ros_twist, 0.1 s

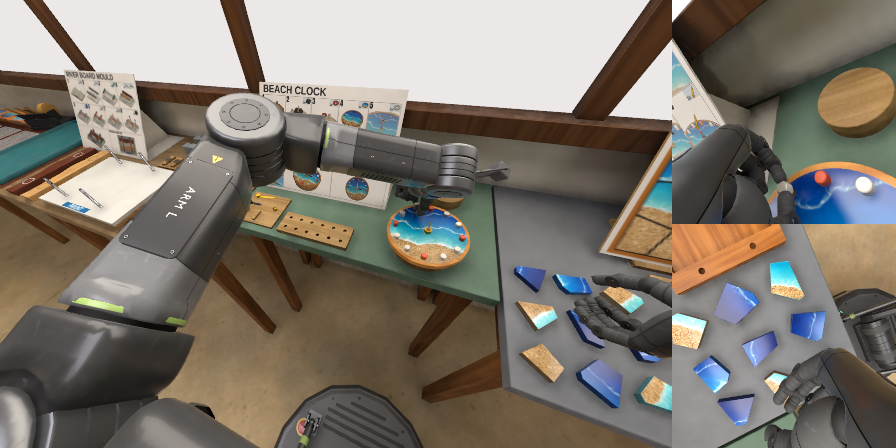R 435 -271 899, 71 34 -61, -55 -26 -79, 20, tips 15 30 125, 21 65 125, 4 65 125, -13 65 121, -27 67 109. L 600 21 836, 4 2 -100, -90 -44 -4, 2, tips 18 -34 106, 18 -58 107, 7 -45 64, -10 -41 58, -22 -41 52. Base. Camera 158 30 1253, 59 29 -75, 37 -93 -7

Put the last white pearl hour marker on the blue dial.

right_twist: {linear: {x: 0.000, y: 0.000, z: 0.000}, angular: {x: 0.00, y: 0.00, z: 0.00}}
right_gripper: {position: 0.021}
right_thumb: {thumb_x: 0.000, thumb_y: 0.000, thumb_z: 0.000}
right_index: {index_x: 0.000, index_y: 0.000, index_z: 0.000}
right_middle: {middle_x: 0.000, middle_y: 0.000, middle_z: 0.000}
right_ring: {ring_x: 0.000, ring_y: 0.000, ring_z: 0.000}
right_little: {little_x: 0.000, little_y: 0.000, little_z: 0.000}
left_twist: {linear: {x: 0.001, y: 0.004, z: -0.021}, angular: {x: 0.00, y: 0.00, z: 0.00}}
left_gripper: {position: 0.000}
left_thumb: {thumb_x: 0.000, thumb_y: 0.000, thumb_z: 0.000}
left_index: {index_x: 0.000, index_y: 0.000, index_z: 0.000}
left_middle: {middle_x: 0.000, middle_y: 0.000, middle_z: 0.000}
left_ring: {ring_x: 0.000, ring_y: 0.000, ring_z: 0.000}
left_little: {little_x: 0.000, little_y: 0.000, little_z: 0.000}
cmd_vel: {linear: {x: 0.000, y: 0.000}, angular: {z: 0.00}}
